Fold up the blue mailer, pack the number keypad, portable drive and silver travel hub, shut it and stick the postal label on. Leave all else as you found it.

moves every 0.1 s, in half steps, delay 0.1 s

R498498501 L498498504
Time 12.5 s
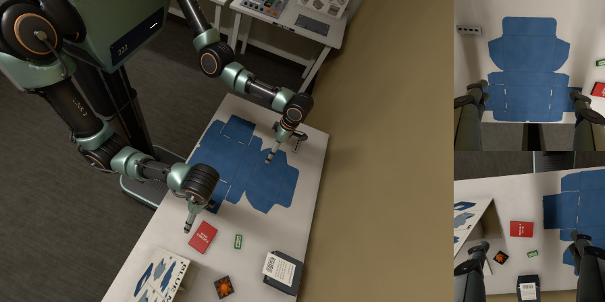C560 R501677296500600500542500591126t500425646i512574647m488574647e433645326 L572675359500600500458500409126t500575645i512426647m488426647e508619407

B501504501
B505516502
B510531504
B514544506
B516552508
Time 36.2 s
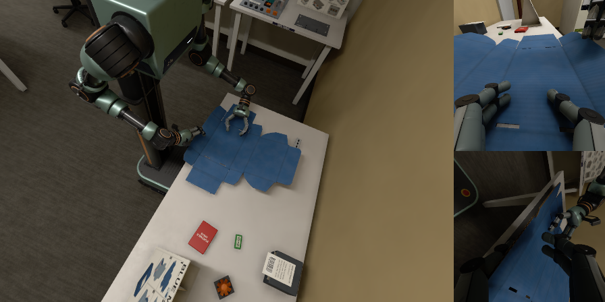C560 R497727397563561548553421531042t500470646i512529646m488529646e396657400 L544734416473544414408514537058t500538646i512462646m488462647e492677491

R528476484535530540500t500500499 Lt500514500
R531480477540532544500t500499499i500505500m500505500 L493522504
R532484475543534549500
R530490473544534551500t500500499i500505500m500505500
R529494471546534552500i500503500m500503500
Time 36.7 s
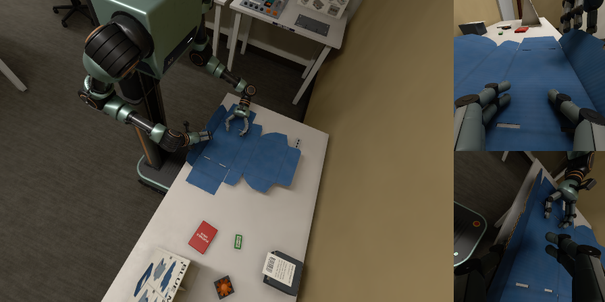C560 R503723393554566552580440492056t500461646i512534646m488534646e402663394 L544734415472544414408513537059t500539645i512462646m488462647e492677491

R527500470548534551500t500501499i500504500m500504500
R525506471546534552500
R520512474546534552500t500503499i500503500m500503500
R515514475546534552500t500504500
R508518479546536552500t500505500
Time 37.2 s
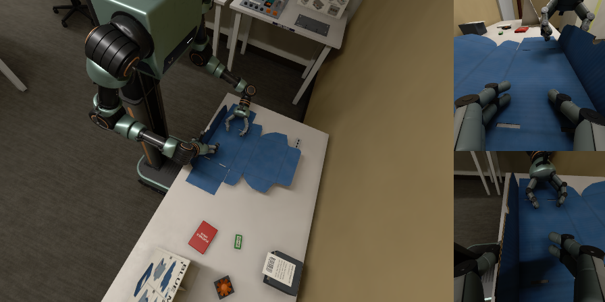C560 R509724387542563565586494450066t500456645i512539646m488539646e412672378 L544734415472544414408513537059t500539645i512462646m488462647e492677491

R503522482546536552500t500506500 Lt500513501
R499526487536528542500t500507500
R501528490
R500524496503502505500t500508500 L491522508t500512500
R497518499 L488522512502498496500t500512501
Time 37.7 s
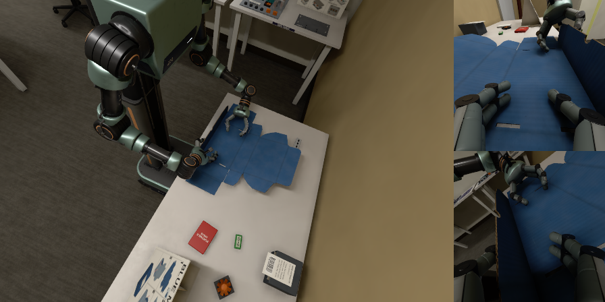C560 R510730384539554575565541437066t500455645i512540646m488538646e418674369 L544734415472544414408513537059t500539645i512462646m488462647e492677491

R495516503500498504500t500509499m500504501 L486520515
R493516504500496504500t500509500m500506502 L484520516504498495500
R491516505t500510500m500506502 L488506519504498495500
Rm500507502 L499480522t500516501
Rm500507502 L524458525503498501500t500499500i500505500m500508499
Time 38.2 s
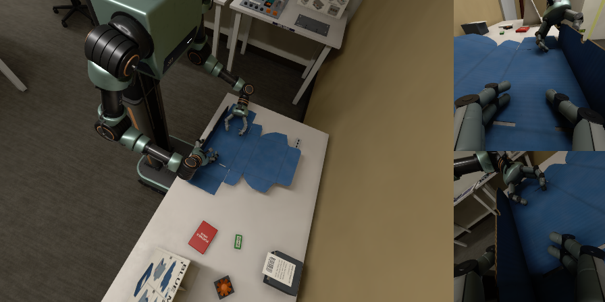C560 R510730384538554575567540438064t500457646i512540646m488537645e418674369 L542734417475544414407513534058t500537645i512462646m488461647e489676493

Rm500507503 L554442529503494510500t500491499m500510499
R495516503t500508499m500507503 L571452530509482532500t500489499i500505500m500505500
Rm500507503 L577472525515468558500t500489499i500505500m500504500
Rt500507499m500508502 L574486519521460576500t500495500i500505500m500503500
Rm500508502 L573488518522456582500t500495500i500505500m500503500
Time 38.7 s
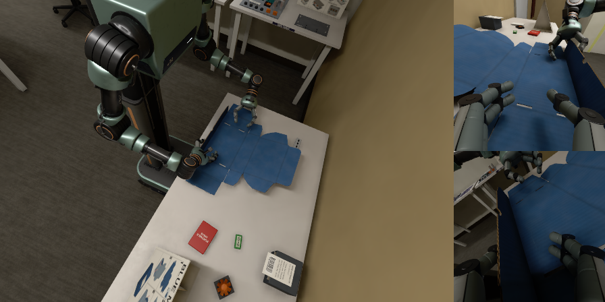C560 R509730385538554575567539437063t500460646i512540646m488539646e418674370 L555724424476545414403489522050t500535645i512467646m488469646e498674500

Rt500506499m500509502 L573488518522454582500t500497500i500503500m500503500
L573488518522454582500t500487497i500509498m500509498
R497518502504498507500m500510502 L576488518523454584500t500497500i500502500m500502500
L575488517522456582500t500501501i500499501m500498501
Rt500506499 L567502503519466563500i500496501
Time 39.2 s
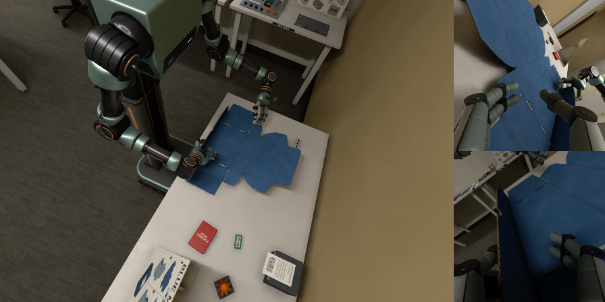C560 R510730384538554575567540437063t500459646i512540646m488538646e418674369 L577720430477545413447420473033t500525644i512475646m488476646e519669497

Rm500511502 L560524479511482531500
Rt500505499 L544530468i500499500m500499500
Rm500512502 L520518479
hold
Rm500514502
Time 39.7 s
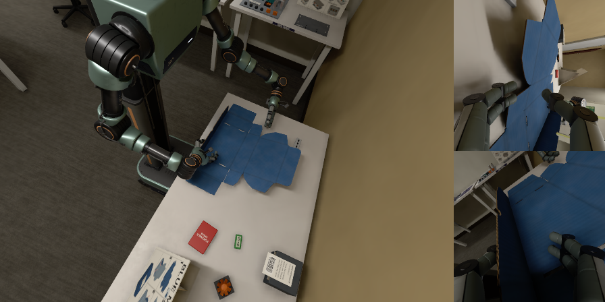C560 R510730384538554575567540437063t500458645i512540646m488537646e418674370 L589724426477545414469413462040t500529646i512472647m488472647e531664488

Rm500515502
hold
Rm500515502 L502500499
Rm500516502 L504502500
Rt500506500
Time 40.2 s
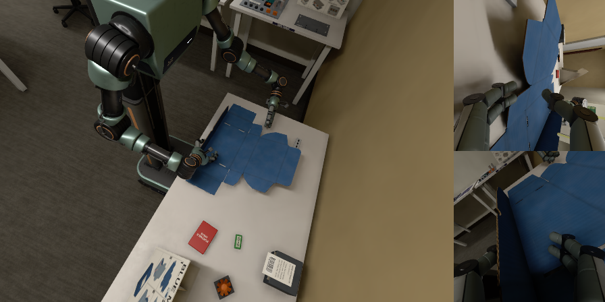C560 R510730384538554575567540437063t500459645i512540646m488538646e418674370 L588724426478546414468413462040t500529646i512472647m488472647e531664488

Rm500517502
hold
Rm500518502
L501502497
R498520501m500518501 L502514480498504501500
R503522498t500505499m500519501 L505526460498506501500
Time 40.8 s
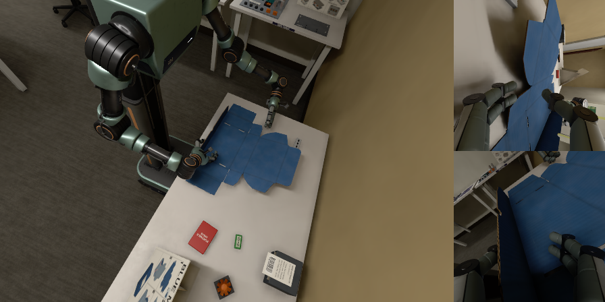C560 R509730384538554575567540437063t500459646i512540646m488539647e418674370 L589725425478545414468413462040t500529646i512472647m488472647e531664487

L497522448500504500500
R502522499t500505499m500521501 L487514445
Rm500523501 L479506448502502499500
Rt500506500m500525501 L474502448
Rm500526501 L475490457495504496500m500497500
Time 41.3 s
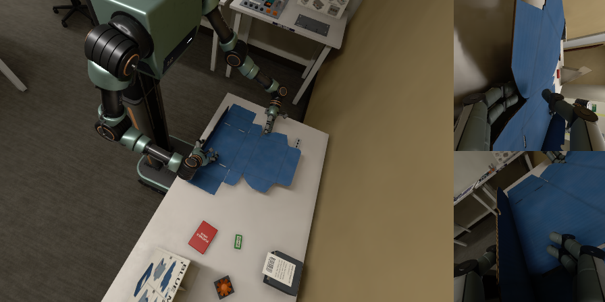C560 R510730384538554575567540438063t500458645i512540646m488536646e419674369 L585729412475545415466413464039t500529646i512472647m488474646e535662478

Rt500506500 L478476474488508488500
Rm500528500 L471458494473520470500
Rm500529500 L462444511457532451500
Rt500507499m500530499 L449440520456538440500
Rm500531499 L442448520462536439500m500503500
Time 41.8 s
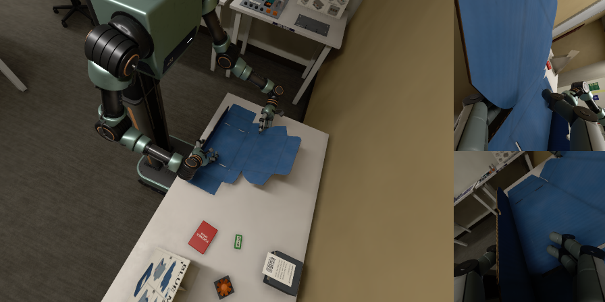C560 R510730384537554575567540438063t500458646i512540646m488536646e419674369 L575717409469532411434425496042t500529646i512471647m488469647e523669482

Rm500531499 L432458526466534439500m500504500
Rm500532499 L429472530468528442500m500506500
L429486532469522446500m500507500
Rm500533498 L433502532471516450500m500509499
L438514532473512453500m500510498
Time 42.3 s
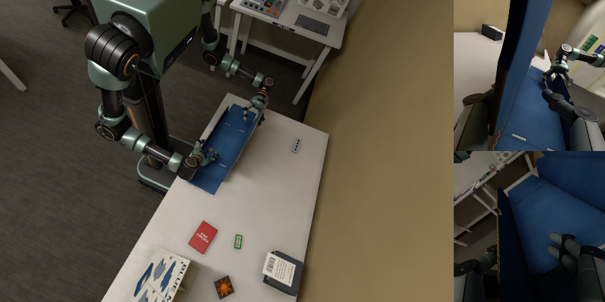C560 R510730384537554575567540438062t500459645i512540646m488537646e419674369 L558711416463526411410468528043t500529646i512472647m488467648e509674491

Rm500534498 L448518526477510460500m500511498
Rm500534498 L500508504499502498500m500510498
Rm500534498 L563494477524492544500m500509498
Rt500505500 L592498460535484568500
Rm500534497 L592512455538478568500
